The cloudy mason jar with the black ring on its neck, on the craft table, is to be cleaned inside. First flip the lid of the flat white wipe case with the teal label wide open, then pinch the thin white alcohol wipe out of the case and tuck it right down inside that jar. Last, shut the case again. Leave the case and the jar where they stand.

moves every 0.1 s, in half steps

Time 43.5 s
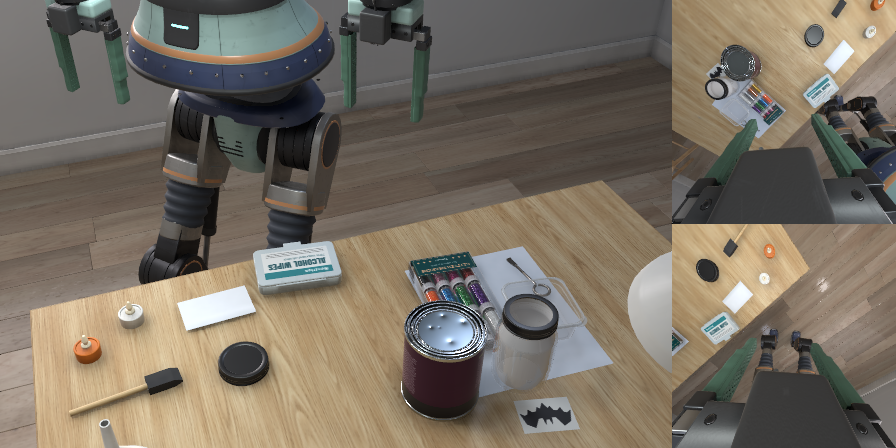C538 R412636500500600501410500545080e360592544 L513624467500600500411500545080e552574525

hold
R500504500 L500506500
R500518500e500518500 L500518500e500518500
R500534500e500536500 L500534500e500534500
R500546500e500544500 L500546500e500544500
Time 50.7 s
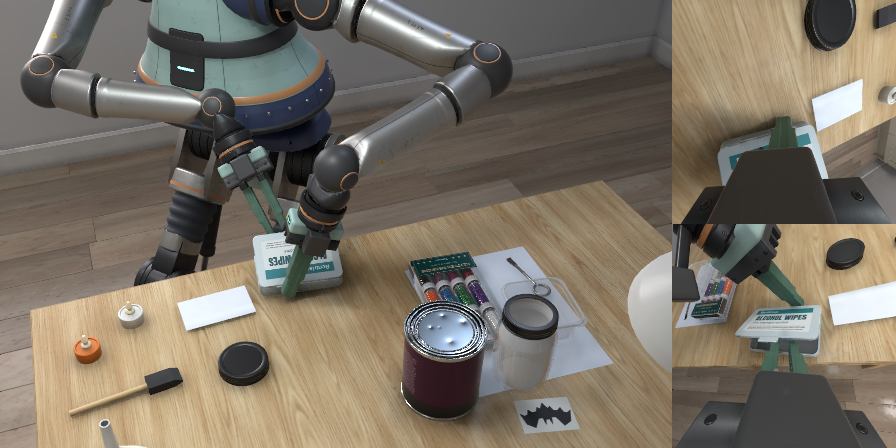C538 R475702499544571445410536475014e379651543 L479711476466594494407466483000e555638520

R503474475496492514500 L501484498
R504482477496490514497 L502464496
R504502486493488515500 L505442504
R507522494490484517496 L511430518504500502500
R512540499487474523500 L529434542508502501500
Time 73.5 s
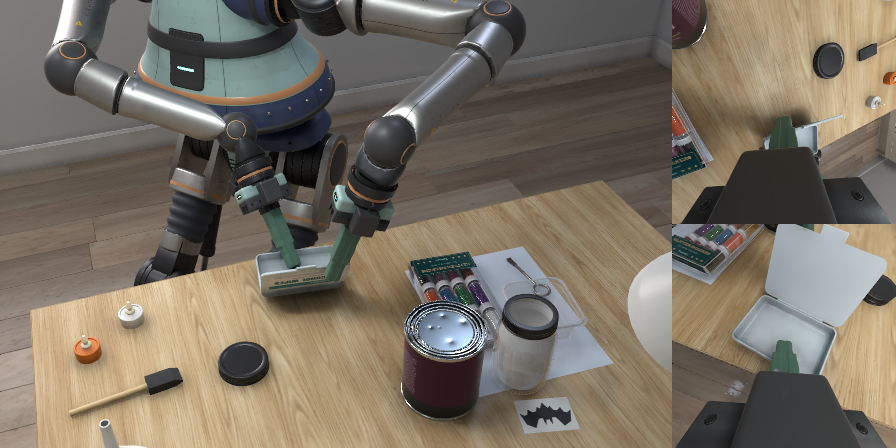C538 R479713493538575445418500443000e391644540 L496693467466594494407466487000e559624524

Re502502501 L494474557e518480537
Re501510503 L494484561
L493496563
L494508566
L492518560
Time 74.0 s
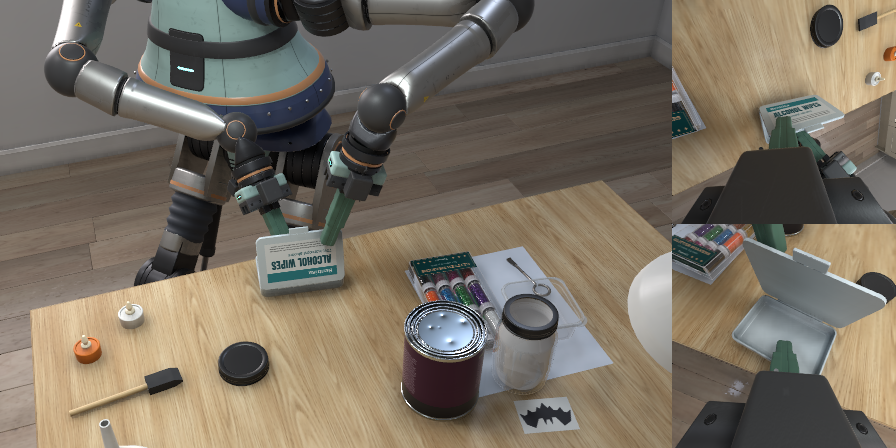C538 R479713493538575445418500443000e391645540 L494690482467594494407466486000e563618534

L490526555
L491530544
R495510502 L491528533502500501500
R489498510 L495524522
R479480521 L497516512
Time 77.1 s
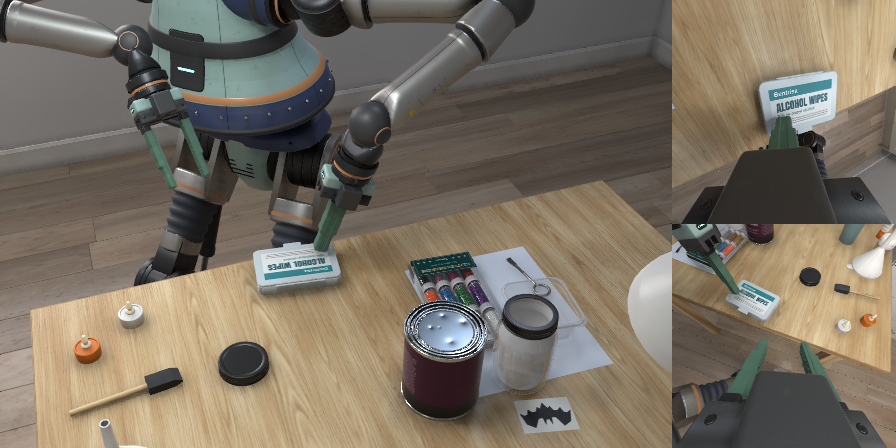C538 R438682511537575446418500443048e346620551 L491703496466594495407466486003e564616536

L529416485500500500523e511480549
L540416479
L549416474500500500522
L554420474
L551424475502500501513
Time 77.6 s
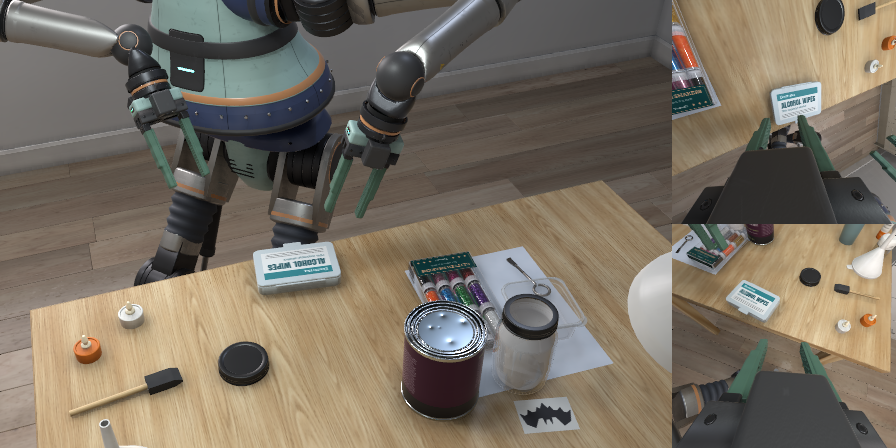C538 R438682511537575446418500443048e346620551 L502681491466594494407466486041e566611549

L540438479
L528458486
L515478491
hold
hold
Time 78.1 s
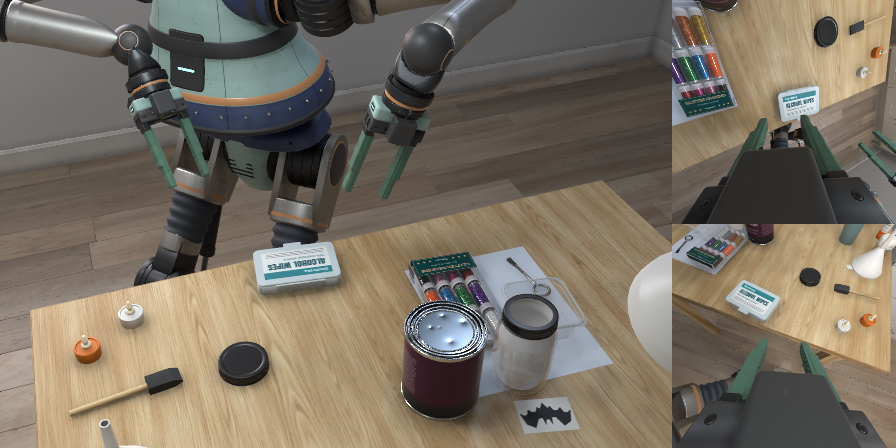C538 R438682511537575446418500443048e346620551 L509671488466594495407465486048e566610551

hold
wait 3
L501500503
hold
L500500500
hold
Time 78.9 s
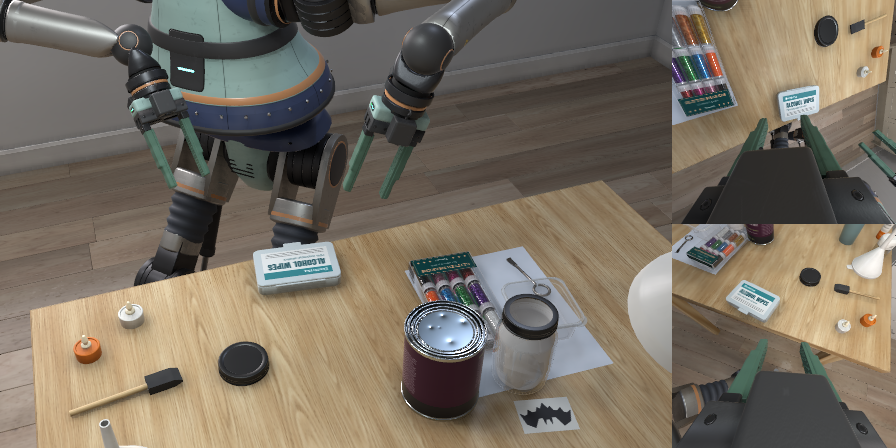C538 R438682511537575446418500443048e346620551 L509671488466594495407466486048e566610551

hold
hold
hold
hold
hold
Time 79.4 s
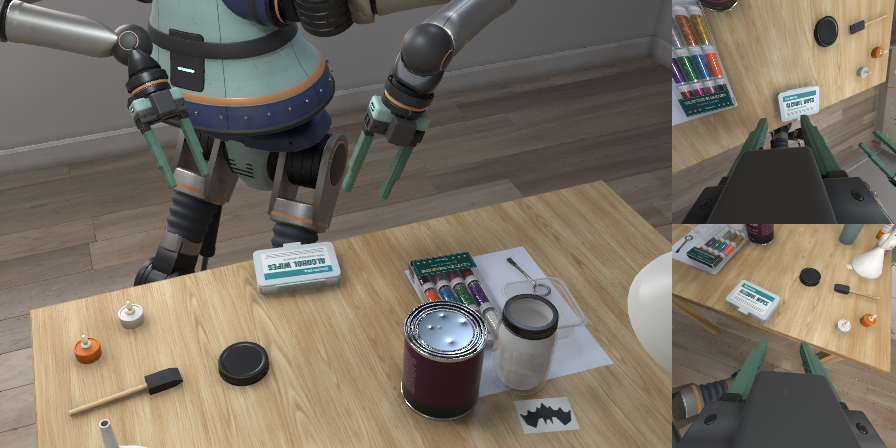C538 R438682511537575446418500443048e346620551 L509671488466594495407466486048e566610551

done
